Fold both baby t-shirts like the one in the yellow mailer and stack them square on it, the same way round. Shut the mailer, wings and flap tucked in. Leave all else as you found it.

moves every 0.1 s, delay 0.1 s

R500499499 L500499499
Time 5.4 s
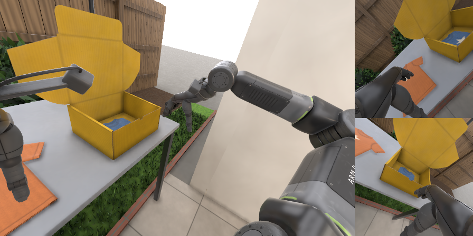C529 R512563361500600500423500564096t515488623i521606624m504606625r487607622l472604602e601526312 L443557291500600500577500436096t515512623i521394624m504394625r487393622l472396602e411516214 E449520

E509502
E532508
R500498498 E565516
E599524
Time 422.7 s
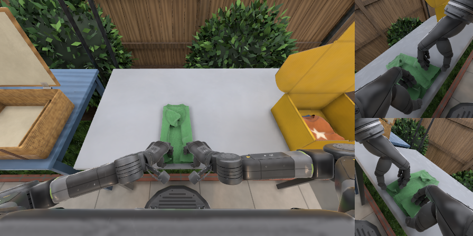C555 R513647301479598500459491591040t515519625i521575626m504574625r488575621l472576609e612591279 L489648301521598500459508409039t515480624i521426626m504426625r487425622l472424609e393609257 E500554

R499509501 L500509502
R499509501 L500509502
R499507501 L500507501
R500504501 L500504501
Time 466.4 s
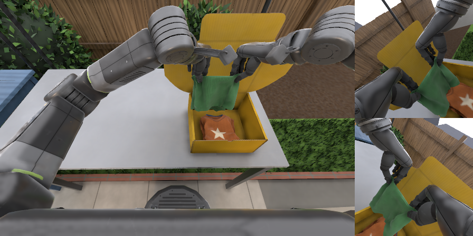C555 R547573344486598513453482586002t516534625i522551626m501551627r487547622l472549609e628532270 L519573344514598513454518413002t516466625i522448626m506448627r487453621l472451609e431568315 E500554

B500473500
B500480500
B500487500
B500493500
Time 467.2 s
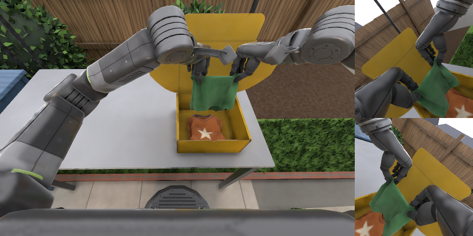C555 R547573344486598513453482586002t516534625i522551626m501551627r487547622l472549609e628532270 L519573344514598513454518413002t516466625i522448626m506448627r487453621l472451609e431568315 E500554

hold
R500499499 L500499499
hold
hold
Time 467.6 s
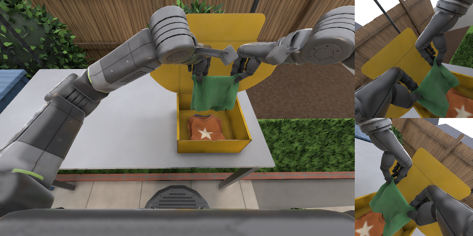C555 R547573344486598513453482586002t516534625i522551626m501551627r487547622l472549609e629532270 L520573344514598513454518413002t516466625i522448626m506448627r487453621l472451609e432568316 E500554

hold
hold
hold
hold
R500502502503500500500 L499502502503500500500
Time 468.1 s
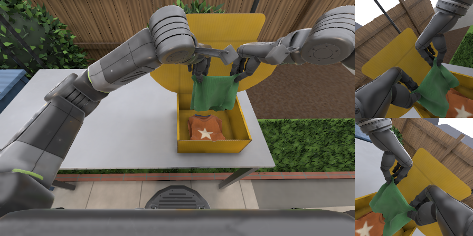C555 R547573344486598513453482586002t516534625i522551626m501551627r487547622l472549609e629532270 L520573344514598513454518413002t516466625i522448626m506448627r487453621l472451609e432568316 E500554

R500504505505500500500 L499505505505500500500
R500506507506500500500 L500507507506500500500
R501507507507500500500 L500507508507500500500
R501508507507500500500 L500509508507500500500
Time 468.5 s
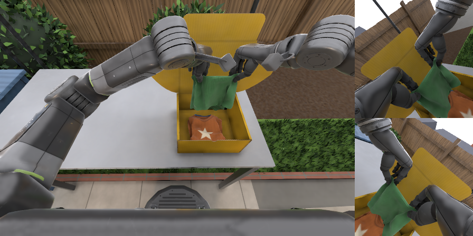C555 R547575347486597520453476585002t516534625i522551626m501551627r487547622l472549609e629534270 L520575346514597520454524415002t516465624i522448626m506448627r487453621l472451609e431569315 E500554

R501508507507500500500 L500509508507500500500
R501509507508500500500 L500510508507500500500
R501510507508500500500 L500511508508500500500
R501511508509500500500 L500512509509500500500
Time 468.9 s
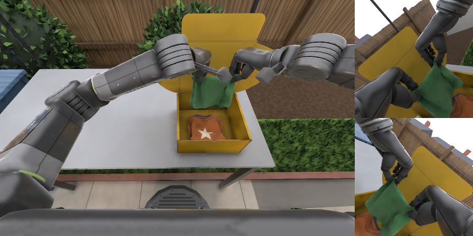C555 R548579351485594530452467582002t516534625i522551626m501551627r487547622l472549609e630537270 L521579351513595530454532418002t516465624i522448626m506448627r487453621l472451609e430572314 E500554

R501513510509500500500 L501514510509500500500
R501515510509500500500 L501516510509500500500
R502516511510501500500 L500517511510500500500
R502516510510501500500 L500518511510501500500
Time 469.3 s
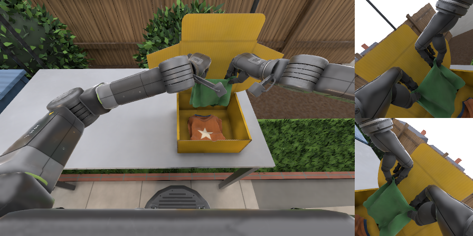C555 R548586356485590541453457577002t516534625i522552626m501551627r487547622l472549609e630542271 L522585356513590542454543422002t516465624i522448626m506448627r487453621l472451609e428577312 E500554

R501517510510500500500 L501519510510500500500
R501517508511500500500 L500518508510500499500
R501517507511500500500 L500517507511500500500
R500513504511500500500 L499515505511500500500
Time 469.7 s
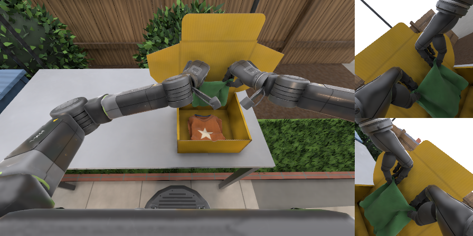C555 R549593361486583554453446570002t516534625i522552626m501551627r487547622l472549609e630550272 L522593360513583554454554429002t516465624i522448626m506448627r487453621l472451609e427583309 E500554

R499511502510500500500 L499512503510500500500e497510494
R499510502510500500500 L498511501510500500500
R499508502510500500500 L499509501510500500500
R500509501510500500500m504487493e498516498 L499510501509500500500
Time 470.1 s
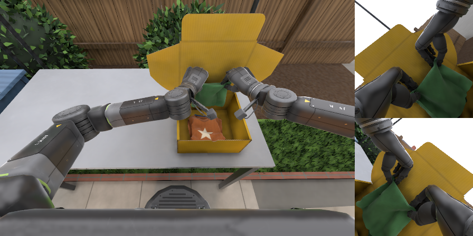C555 R549598363485574565453437561002t516535625i522552626m501551627r487547622l472549609e629558271 L522598362513574566454563438002t516465624i522448626m506448627r487453621l472451609e426588307 E500554

R500509500510500500500e499514497 L499510500509501500500m499513493
R499511499509500500500 L498512498509501500500
R499513498508500500500 L498514498509500500500
R499515498508500500500 L499516498508500500500
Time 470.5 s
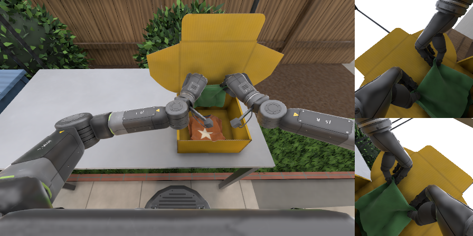C555 R549602363485566573453430554002t516535625i523552626m501551627r487547622l472549609e629565270 L522601363513566574453570446002t516465624i522448626m503448627r487453621l472451609e425593303 E500554

R499515498507500499500 L499516498506500500500
R500513496503500499500 L499513496502500500500i496523489
R499510493498500500500 L499509493498500500500e500502498
R500507489495500500500 L499507489495500500500e499501499
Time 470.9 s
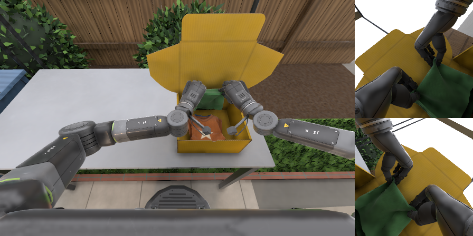C555 R549609362485560578452426548002t516535625i523552626m501551627r487547622l472549609e628571269 L522609362513561578453573451002t516465624i522448626m503448627r487453621l472451609e425598300 E500554

R499506486494500500500 L498505486494500500500e499502499
R499502490 L498503490e499502499
hold
L499499499
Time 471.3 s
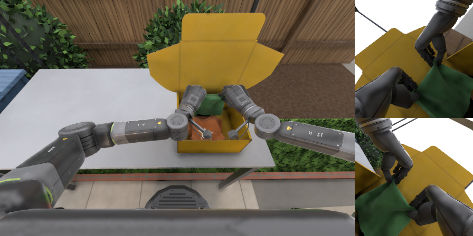C555 R549611358485565574453429553002t516535625i523552626m501551627r487547622l472549609e629570268 L522611358513565575453570447002t516465624i522448626m503448627r487453621l472451609e425598299 E500554

hold
hold
R499499499
hold
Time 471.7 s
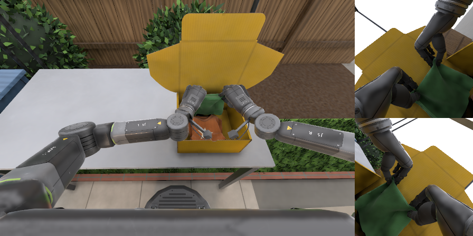C555 R549611358485565574453429553002t516535625i523552626m501551627r487547622l472549609e629570268 L522611358513565575453570447002t516465624i522448626m503448627r487453621l472451609e425598299 E500554

hold
hold
hold
hold
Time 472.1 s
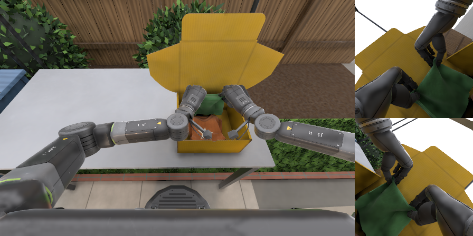C555 R549611358485565574453429553002t516535625i523552626m501551627r487547622l472549609e629570268 L523611358513565575453570447002t516465624i522448626m503448627r487453621l472451609e425598299 E500554

hold
hold
hold
hold
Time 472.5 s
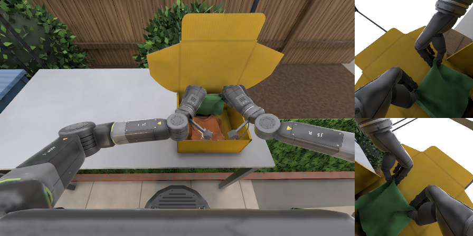C555 R549611358485565574453429553002t516535625i523552626m501551627r487547622l472549609e629570268 L523611358513565575453570447002t516465624i522448626m503448627r487453621l472451609e425598299 E500554

hold
hold
hold
hold
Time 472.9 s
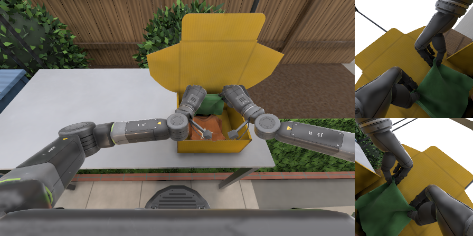C555 R549611358485565574453429553002t516535625i523552626m501551627r487547622l472549609e629570268 L523611358513565575453570447002t516465624i522448626m503448627r487453621l472451609e425598299 E500554

hold
R499500495498500500500 L498500496498500499500
R499501491495500500500 L498502492495500499500
R499502489494500500500 L498503489494500500500
R499503489494500500500 L498502488494500500500
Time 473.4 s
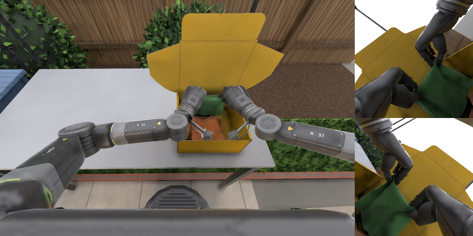C555 R549611357485567573453430554002t516535625i523552626m501551627r487547622l472549609e629569267 L522611357514567573453569445002t516465624i522448626m503448627r487453621l472451609e425599299 E500554

R499503489494500500500 L498503489494500500500
R499504489493500499500 L498504489493500500500
R499505488493500499500 L498505488493500500500
R499505487493500500500 L498506487492500500500
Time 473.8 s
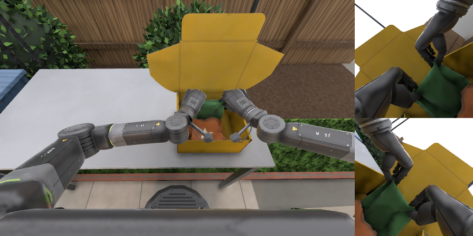C555 R549614352485574565453437561002t516535625i523552626m501551627r487547622l472549609e630567266 L522613352514574566453563438002t516465624i522448626m503448627r487453621l472451609e424599298 E500554

R499506486492500500500 L498507486492500501500e501499501
R499507486491500499500 L498507486492500501500
R498508486491500498500 L498508486491500501500
R498509485491500499500 L498509485491500501500
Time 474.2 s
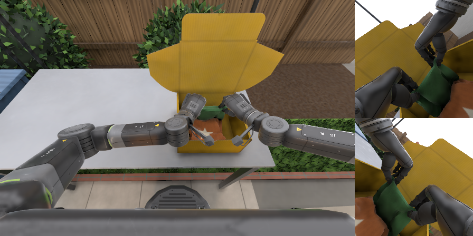C555 R549617347486580558453443567002t516535625i522552626m501551627r487547622l472549609e631565265 L522616347513580558453557432002t516465624i522448626m503448627r487453621l472451609e424599298 E500554

R499509486491500499500 L499510485491500501500
R499510486491499499500 L499510486491500501500
R499510487490499498500 L498510487490501502500t503466485
R499510488491499497500e500492504 L498509488490502502500
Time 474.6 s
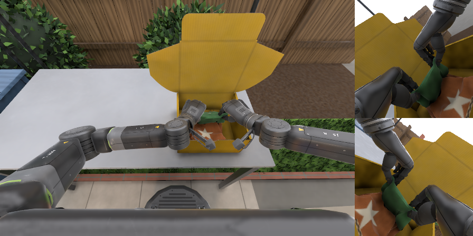C555 R548622340487588545451454575002t516534625i522552626m501551627r487547622l472549609e632563264 L522622340512588545452545425002t516465624i522448626m503449627r487453621l472451609e425601297 E500554

R498510489491498497500 L498509490491501502500
R499510490491498498500 L498510491491501502500t503466484
R499510491491499498500 L499510491491502502500
R499509492492499498500 L499509491492502502500e500497503
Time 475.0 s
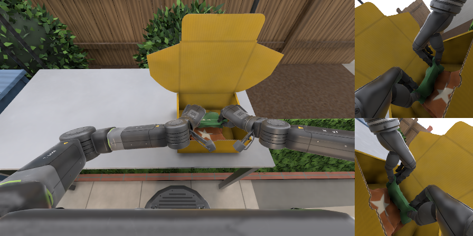C555 R548627335489594533448466579002t516534625i522552626m501550627r487547622l472549609e631561266 L521627335510594533450533420001t516465625i522448626m503449627r487453621l472451609e425601297 E500554

R499508493492498498500 L499508493492501502500
R499507494492498498500 L499508494492501501500
R499506495493499498500 L499507495493501501500
R499506495493499498500 L499506495494501501500
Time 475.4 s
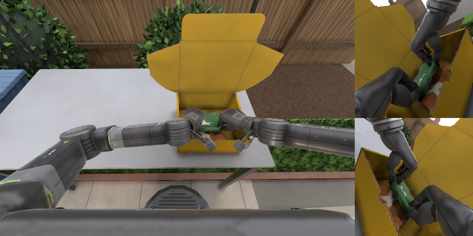C555 R548630332491597523446476581002t516534625i522552626m501550627r487547622l472549609e631559268 L521630332508597522448523418001t516465625i522448626m503449627r487453621l472451609e425601298 E500554

R499506495493499498500 L499505496494501501500
R500505496494499498500 L499505496494501501500
R500505497494499499500 L499505497494501501500
R499504497495499499500 L499504497494501501500m502512494
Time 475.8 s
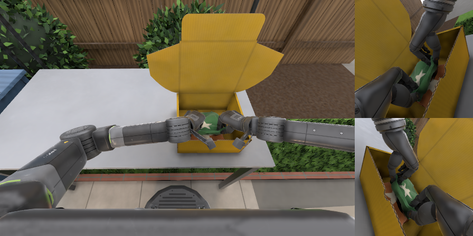C555 R548634329493599512444486582002t516534625i522552626m501550626r487547622l472549609e630558271 L521634329507599512446514417001t516465625i522448626m503449626r487453621l472451609e426601298 E500554

R499503498 L499502498
R500501499499500499500
Lt503465484
hold
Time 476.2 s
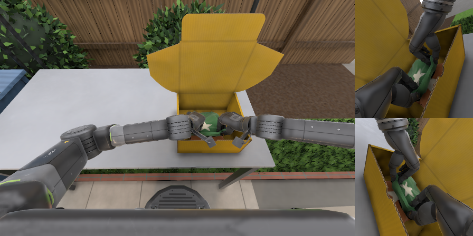C555 R548635328494600507444491582002t516534625i522552626m501550626r487547622l472549609e629558272 L521635328506600507445509417001t516465625i522448626m501450626r487453621l472451609e426601298 E500554

R499498500
Lm504512494
hold
hold
hold
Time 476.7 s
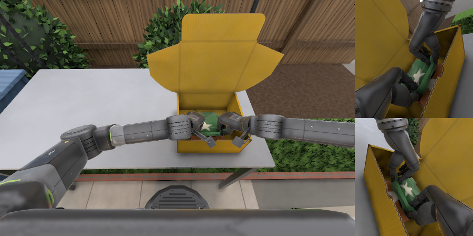C555 R548635328494600507444491582002t516534625i522552626m501550626r487547622l472549609e629557272 L521635328506600507445509417001t517465625i522448626m508449627r487453621l472451609e426601298 E500554

Lt502465483
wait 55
R500499499498499500500t502533486i497481492m503491495r500502500l500502500 L499499499498501501500t501469486i497519491m496511494r500498501l500498500
R500499499496499499500t500517493i498495497m502501497r499510501l499509501 L498499499496502501500t499485494i498506497m496501497r500492501l499493501
R500498499495498498500t499498498i499510500m501513499r499516501l499516501 L498498499495502501500t498503499i499490500m497488498r499480502l499482501
